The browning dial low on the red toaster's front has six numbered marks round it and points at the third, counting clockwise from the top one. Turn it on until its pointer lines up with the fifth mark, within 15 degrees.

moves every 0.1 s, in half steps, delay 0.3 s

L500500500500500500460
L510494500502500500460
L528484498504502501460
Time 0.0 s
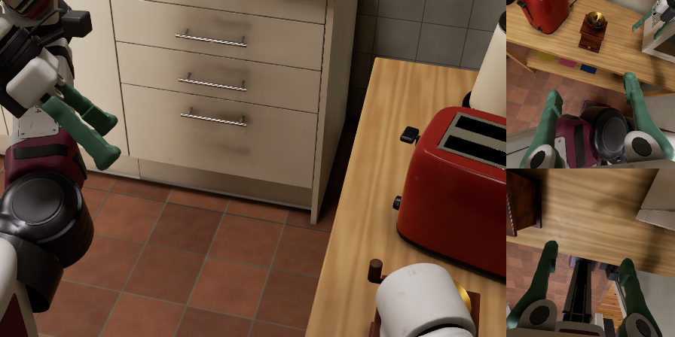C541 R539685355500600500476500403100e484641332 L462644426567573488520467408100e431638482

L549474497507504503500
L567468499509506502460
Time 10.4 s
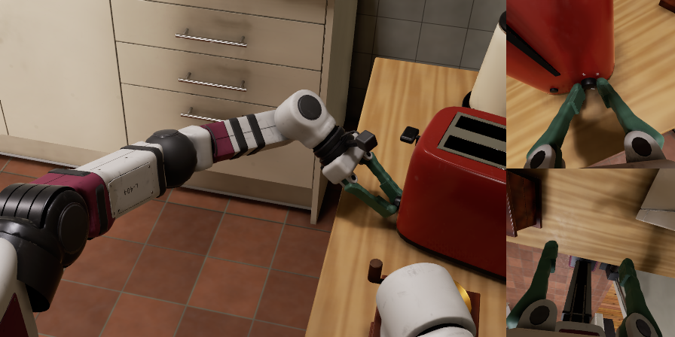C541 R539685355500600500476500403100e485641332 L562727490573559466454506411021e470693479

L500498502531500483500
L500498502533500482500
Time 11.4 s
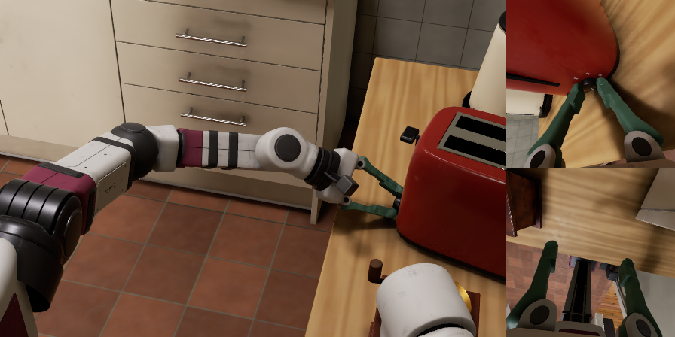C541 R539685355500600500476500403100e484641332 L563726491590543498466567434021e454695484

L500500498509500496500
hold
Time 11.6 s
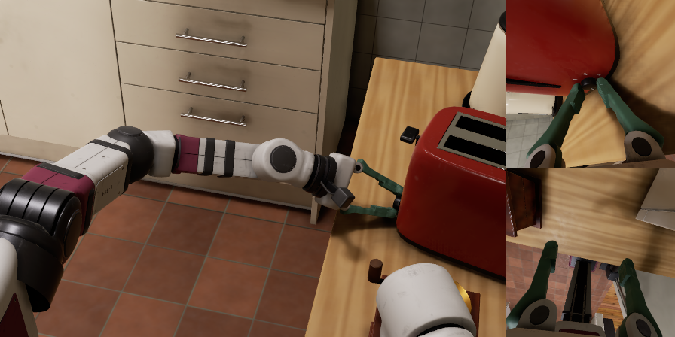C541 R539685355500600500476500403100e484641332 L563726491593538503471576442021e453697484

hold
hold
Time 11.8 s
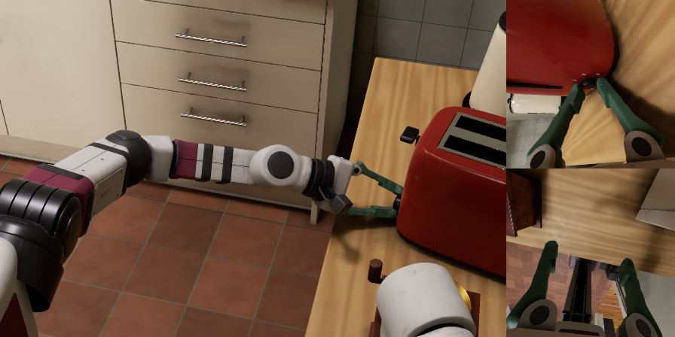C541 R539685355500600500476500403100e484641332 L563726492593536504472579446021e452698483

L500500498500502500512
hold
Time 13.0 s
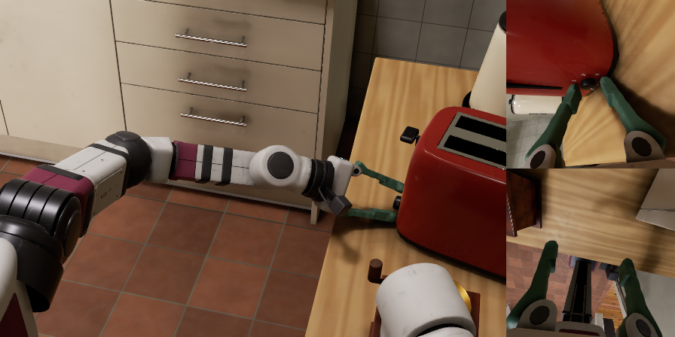C541 R539685355500600500476500403100e484641332 L562726492593536504472579446034e451698484

L476450510469508507540
L477450507465508508540
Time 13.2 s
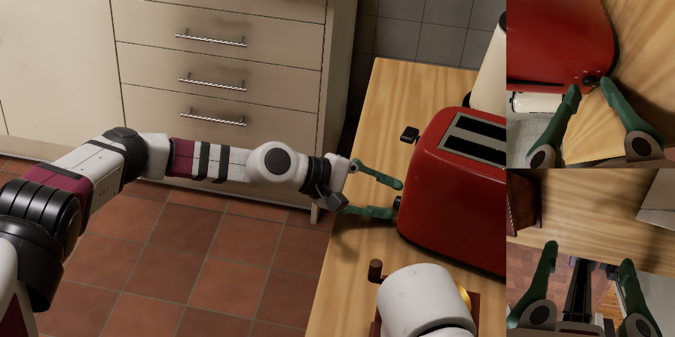C541 R539685355500600500476500403100e485641332 L560723492593537502470577443036e450694486

L481456508464506506540
L487466505472504504535
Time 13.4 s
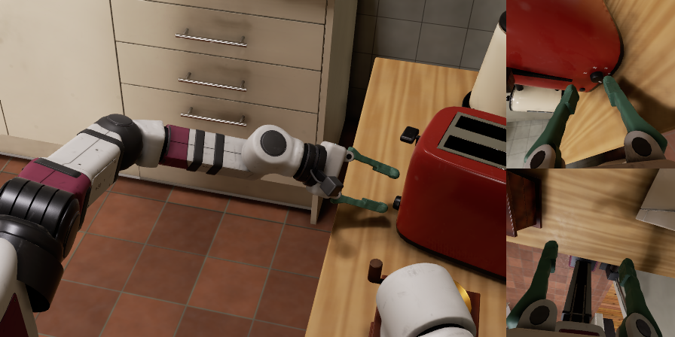C541 R539685355500600500476500403100e485641332 L558718494592539495467570437051e448686488

L493478504482504502500
L498488502490502500500
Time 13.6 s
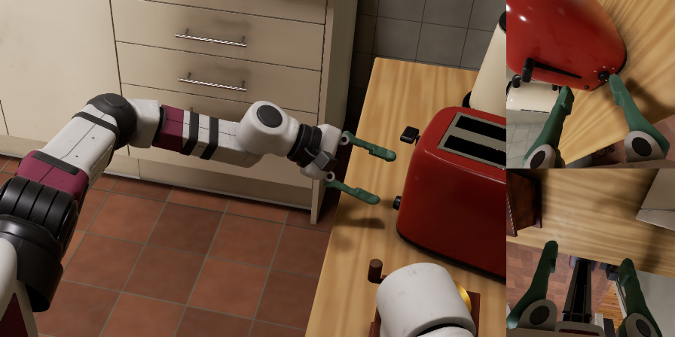C541 R539685355500600500476500403100e485641332 L555713495590541487463560429069e447679490

hold
L500500500
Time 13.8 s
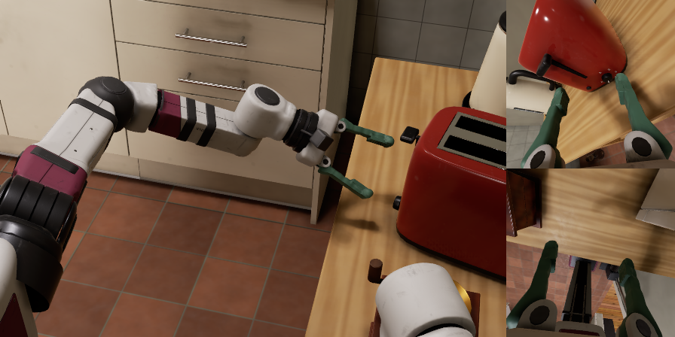C541 R539685355500600500476500403100e485641332 L554710495589541482460553425087e447675490

hold
hold
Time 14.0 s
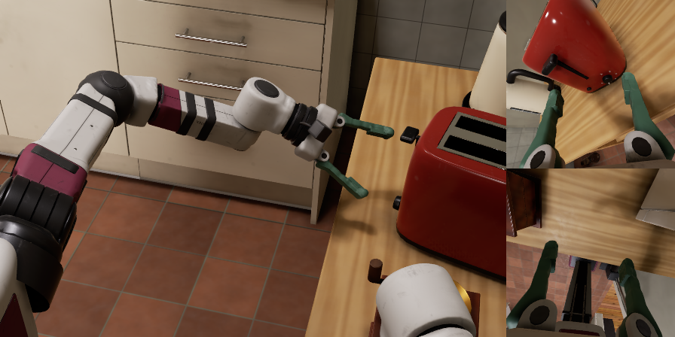C541 R539685355500600500476500403100e485641332 L554709495589541480460550424100e447675490

hold
hold
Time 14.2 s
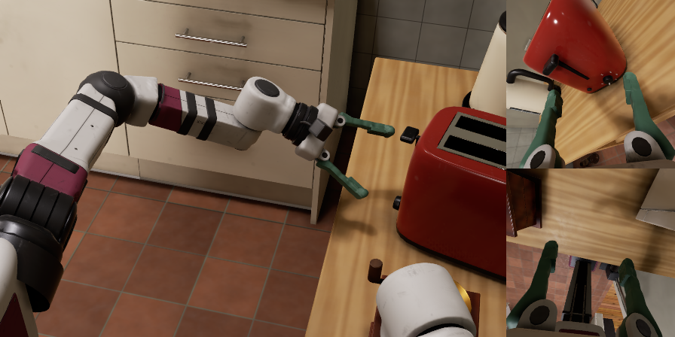C541 R539685355500600500476500403100e485641332 L554709495589540480460550423100e447675490

hold
hold
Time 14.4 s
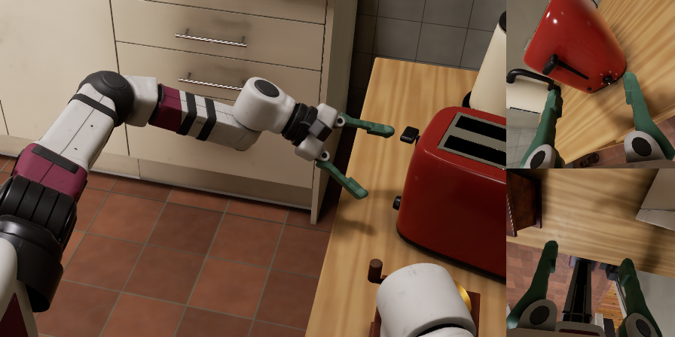C541 R539685355500600500476500403100e485641332 L554709495589540480460550423100e447675490

hold
hold
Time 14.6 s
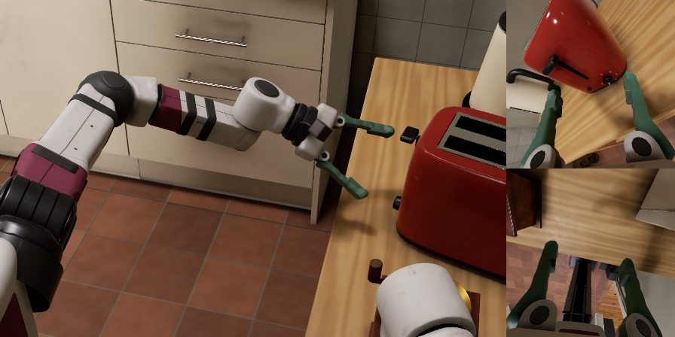C541 R539685355500600500476500403100e485641332 L554709495589540480460550423100e447675490

hold
hold
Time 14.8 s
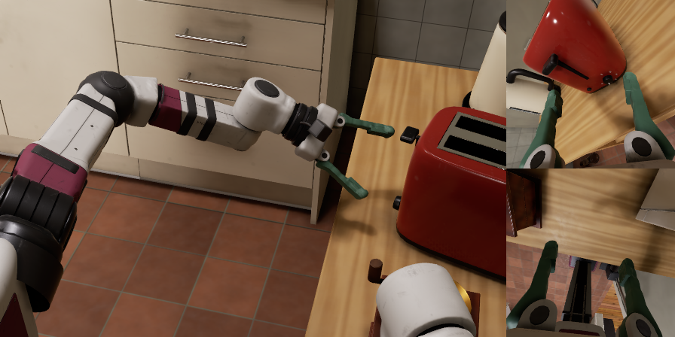C541 R539685355500600500476500403100e485641332 L554709495589540480460550423100e447675490

hold
hold
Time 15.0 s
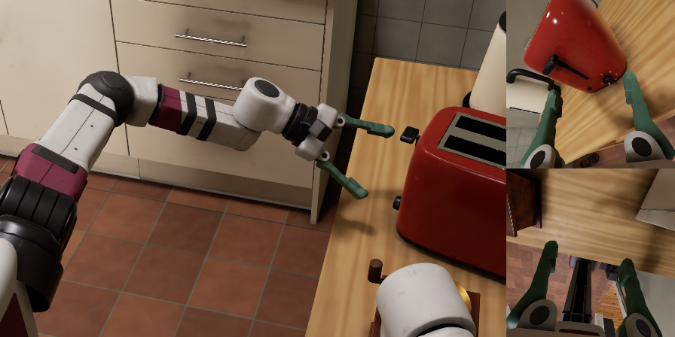C541 R539685355500600500476500403100e485641332 L554709495589540480460550423100e447675490

done
